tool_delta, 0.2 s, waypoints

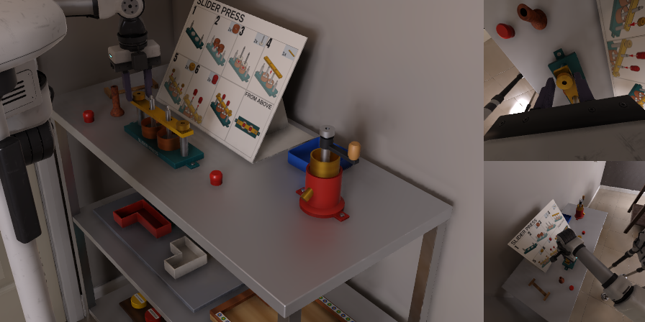R -251 647 1378, 1 100 -1, 90 0 44, 38. Base. Camera 745, 0 52 85, 100 1 0

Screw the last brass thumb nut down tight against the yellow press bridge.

R500500500500500488483
